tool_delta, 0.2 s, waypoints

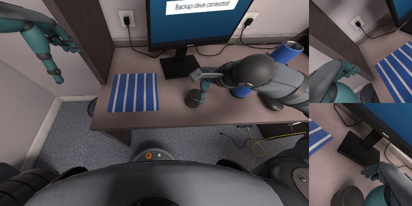R 177 343 260, 0 100 0, -4 0 100, 96, tips 15 -12 123, 21 106 124, 4 106 125, -13 107 122, -28 104 102. L -229 183 228, 0 100 0, 4 0 -100, 96, tips 15 12 123, 21 -106 124, 4 -106 125, -13 -107 122, -28 -104 102. Camera 444, 0 87 49, 100 0 0

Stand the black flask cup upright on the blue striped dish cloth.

R499500522500500500495t500509501i500492501m500491500r500491500l500494503
